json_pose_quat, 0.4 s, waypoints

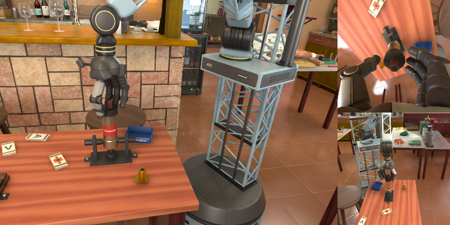R 758 54 217, 0 0 -100, -80 -60 0, 71, tips 0 -48 176, 30 46 178, 0 46 178, -30 46 178. Camera 1057 771 570, -55 -71 -43, -80 59 6
{"arm": {"position": [0.758, 0.054, 0.217], "rotation": [0.001, -0.895, 0.447, -0.001], "gripper": 0.071, "thumb": [0.000, -0.048, 0.176], "index": [0.030, 0.046, 0.178], "middle": [0.000, 0.046, 0.178], "ring": [-0.030, 0.046, 0.178]}}

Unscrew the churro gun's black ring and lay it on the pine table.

{"arm": {"position": [0.758, 0.054, 0.215], "gripper": 0.068, "thumb": [0.000, -0.045, 0.176], "index": [0.030, 0.043, 0.178], "middle": [0.000, 0.043, 0.178], "ring": [-0.030, 0.043, 0.178]}}
